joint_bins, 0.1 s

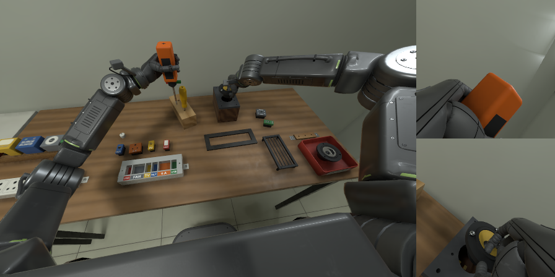R joints 108 43 -117 96 60 -48 70, 638 -188 149, 13 5 -99, 99 0 13, 6, tips 15 26 91, 15 52 93, 6 37 53, -9 36 47, -18 35 43. L joints 54 31 -42 89 125 -28 22, 594 13 318, -20 -98 6, -96 18 -21, 26, tips 20 -3 104, 17 -44 99, 4 -38 92, -9 -37 91, -24 -43 90. Torso joints 661. Base. Camera 129 -11 522, 59 -9 -80, -15 -99 0

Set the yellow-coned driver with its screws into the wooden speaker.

126 131 128 126 136 137 115 0 128 128 128 128 128 128 128 128 128 128 128 128 128 128 128 128 128 128 128 128 128 128 33 128 128 128 128 128 128 128 128 128 128 128 128 128 128 128 128 128 128 128
